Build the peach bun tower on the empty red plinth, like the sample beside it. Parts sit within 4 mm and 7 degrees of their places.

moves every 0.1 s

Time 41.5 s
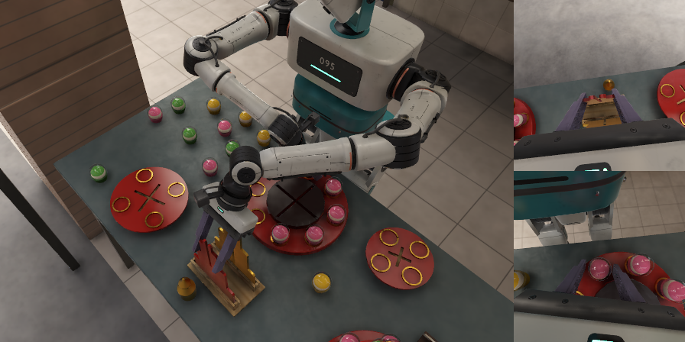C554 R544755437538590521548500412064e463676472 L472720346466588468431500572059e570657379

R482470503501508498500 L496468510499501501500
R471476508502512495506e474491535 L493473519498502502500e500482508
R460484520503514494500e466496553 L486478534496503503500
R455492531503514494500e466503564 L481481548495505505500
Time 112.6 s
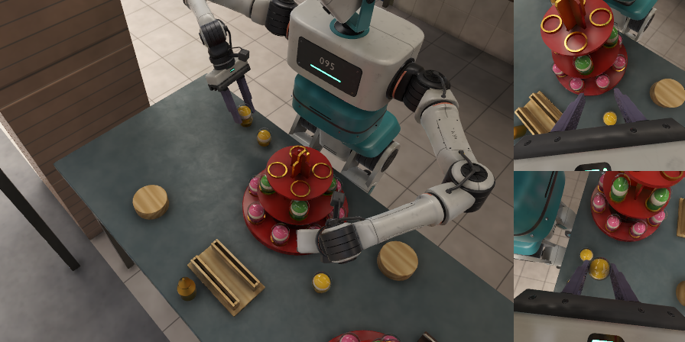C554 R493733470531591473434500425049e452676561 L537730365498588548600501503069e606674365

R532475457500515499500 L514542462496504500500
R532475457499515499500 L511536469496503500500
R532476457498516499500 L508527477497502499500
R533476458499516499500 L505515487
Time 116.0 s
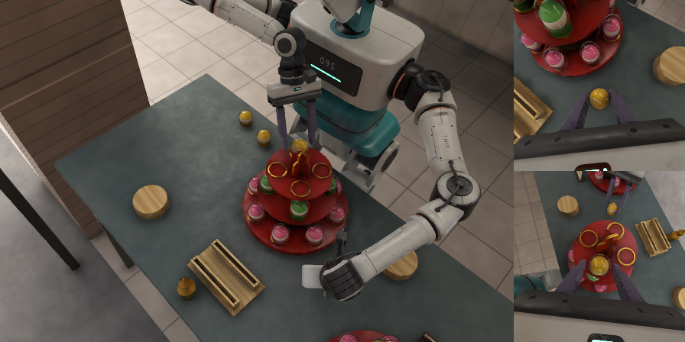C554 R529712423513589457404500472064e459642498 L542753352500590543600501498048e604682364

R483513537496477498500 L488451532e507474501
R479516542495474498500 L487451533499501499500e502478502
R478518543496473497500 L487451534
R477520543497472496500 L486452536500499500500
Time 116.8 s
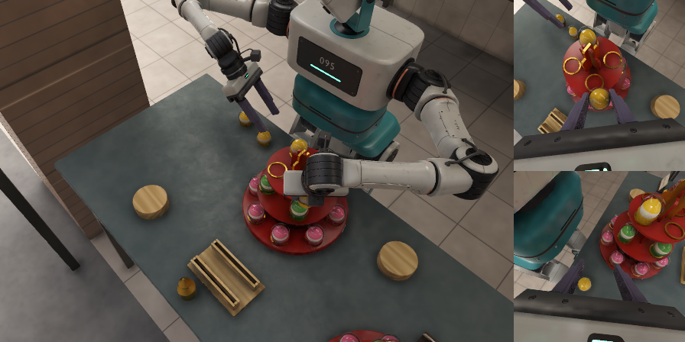C554 R510728462555580474458500409070e447677549 L530711387500591541600500498048e603664366

R477523544499471496500 L494497529
R477524545500472496500 L497509514
R476525544501473495500 L499509505
R476525543501474496500
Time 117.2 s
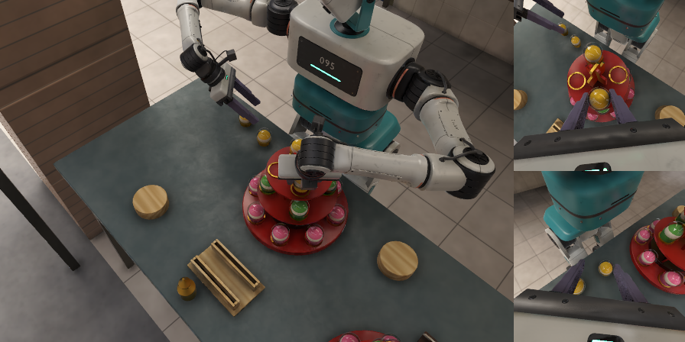C554 R500739482567575499498500400070e450682557 L529712395501590543600500497048e602664366

R479522537501478497500 L500500500501500500500
R484518528501483498500
R491511515501490500500
hold
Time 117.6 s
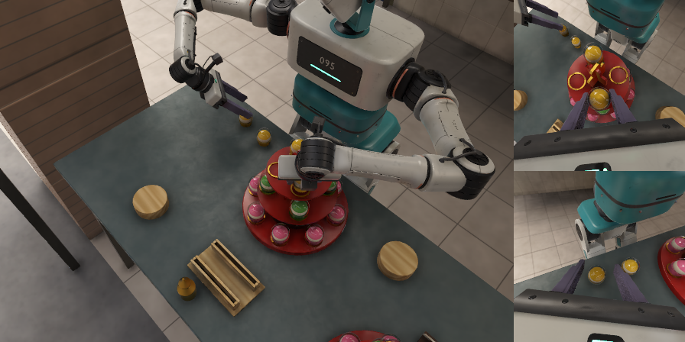C554 R494746494568572516523500403070e450684557 L529712395501590544600500497048e602664366

hold
R499500499
R499502499500500500500 L500501500
R501514500 L499505500
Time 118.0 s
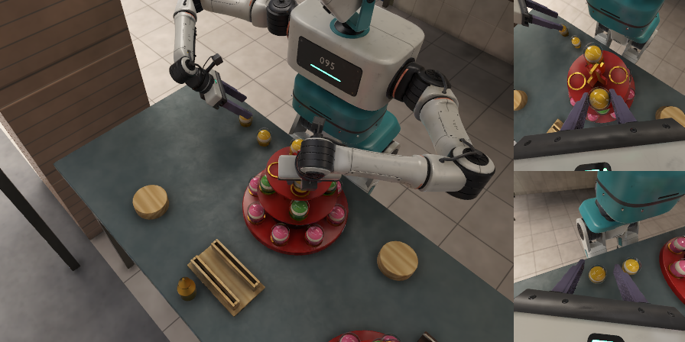C554 R494747494567572517524500403070e450684557 L529712395501590544600500497048e602664366

R503527501 L499508500
R503531501 L499508500
R502528500e498505495 L500507500
R501517500e499502498
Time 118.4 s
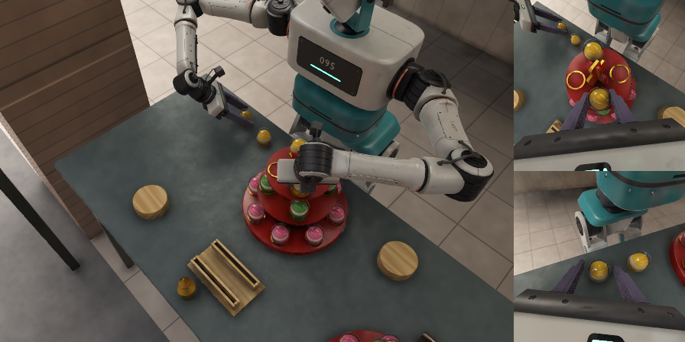C554 R495758494568572517524500403070e449687554 L529715395501590544600500497048e602666366

Re499498500 L500501500
Le500497501
R500499499500500500476 L500500500500500500516
hold
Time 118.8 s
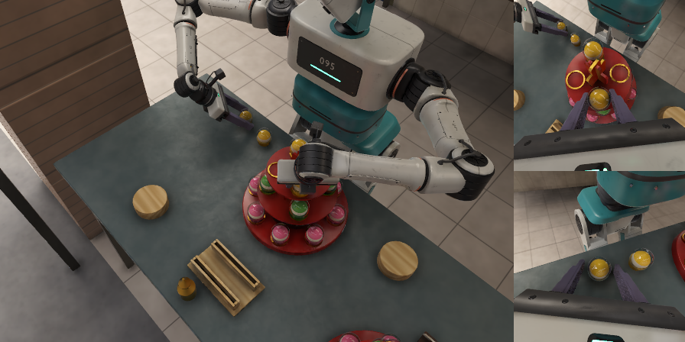C554 R495760494568572517524500403070e449686554 L529715395501590544600500497048e602665366

hold
hold
hold
hold
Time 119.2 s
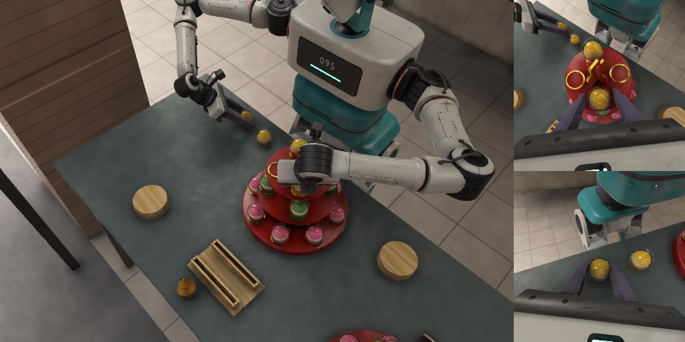C554 R495760494568572517524500403049e448686554 L529716395501590544600500497064e602665366

hold
R500500500500500500496
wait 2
R501485497 L500487498500497500500
R503471491500501500500 L500475495500494500500
R507464476500502501500 L501476490501487500500
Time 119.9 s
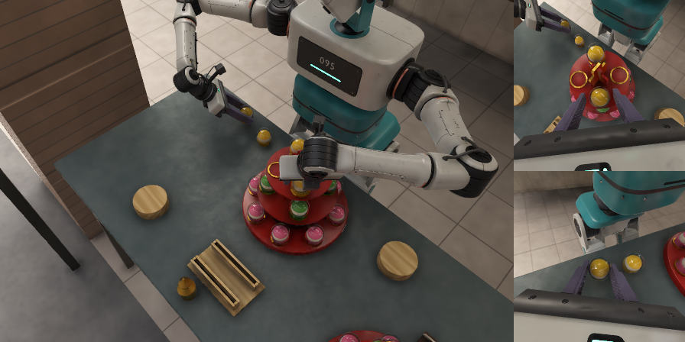C554 R496752491567572516523500403049e448685554 L529709394498590544600500504064e603663367

R510461460500503500500 L503483484502480500500
R513461452500504499500 L506490482502477500500
R514463450500505499500 L510496483501475500500
R513464449500505499500 L516501483500471500500
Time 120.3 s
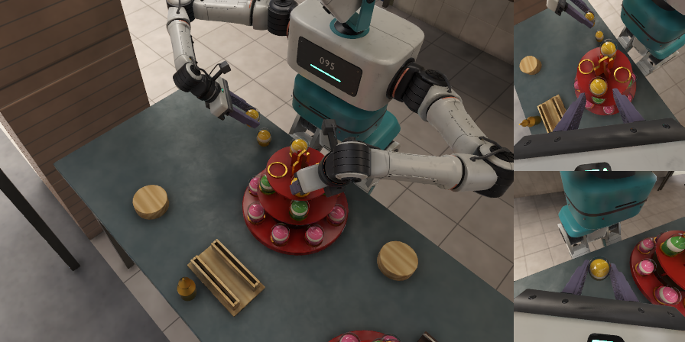C554 R501735470568572512517501401049e444682538 L532705386481589542591500541064e615663367

R513465448499505500500 L521506481500467501500e551506508
R514466447499506500500 L523509480500465501500
R514467447499506499500 L523509481501464500500
R514470446499506499500e506484455 L523510481501463500500
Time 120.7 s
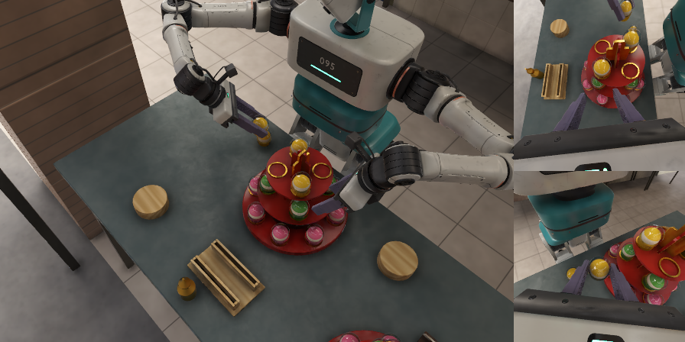C554 R507720446569572507509500400049e443676517 L542709377461589526556500583064e637668371

R514471445499506500500e510482454 L523511480500463500500
R515474444500506500500e514484453 L524511480500464500500
R516479443500505500500 L525511479500464500500
R516484444499505500500 L526511479500463499500
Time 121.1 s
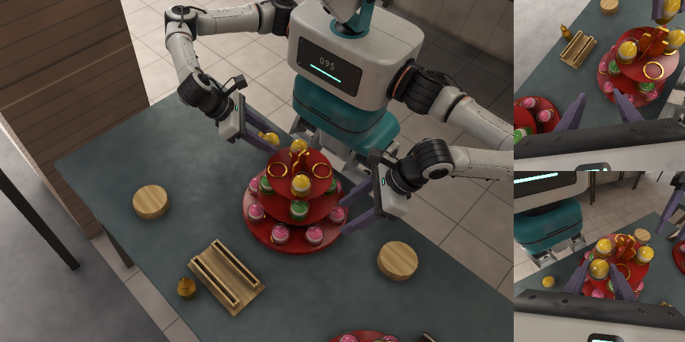C554 R514709421570572502502501400049e450669495 L553714368453588501503501600064e654675380

R514490449499505500500 L527511480501463500500
R508502467 L527511480501464500500
R503512484499502501500 L527511480500465500500
R500511494 L522508484500470499500
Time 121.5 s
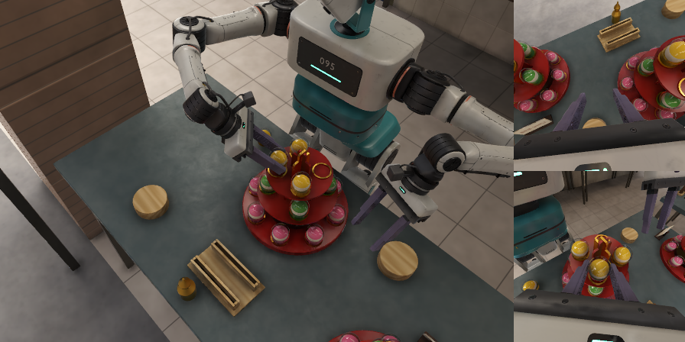C554 R517710408569572499498501400049e456669482 L565719359459588477450500587064e663681387

L517506489500478499500
L510504494500488500500
L503501498500496500500
hold
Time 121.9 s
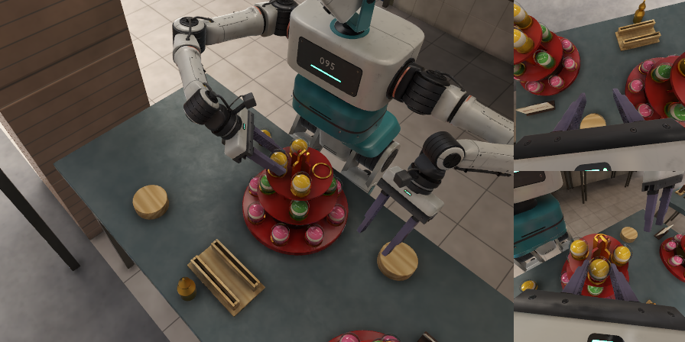C554 R518711408569572498497500400049e456669482 L569720357463588471437500578064e664682388

hold
R500505501500500499500
R500510502
R499510501
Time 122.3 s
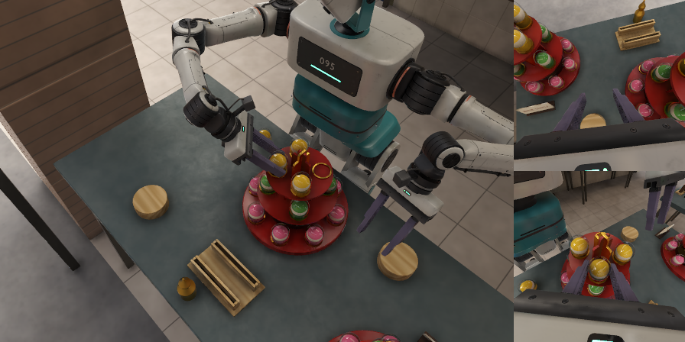C554 R517713408570572498497500400049e456671483 L568720357464588471438500578064e664682388

R500507500500499500515
hold
hold
hold
